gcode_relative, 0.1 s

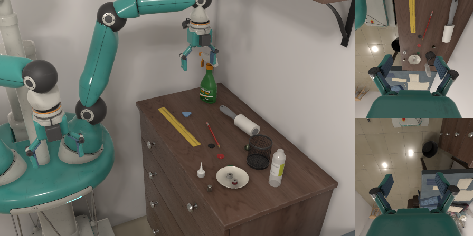R 437 37 290, 0 0 -100, 0 100 0, 96. L 180 557 330, 0 0 -100, 0 100 0, 96. Camera 1227 1 899, -76 35 -55, 42 91 0

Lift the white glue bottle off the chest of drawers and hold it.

T1 G91 G1 X0.3 Y-0.1 Z-0.2 A0.0 B0.0 C0.0 S68.0
T2 G91 G1 X0.4 Y0.0 Z-0.2 A0.0 B0.0 C0.0 S66.0
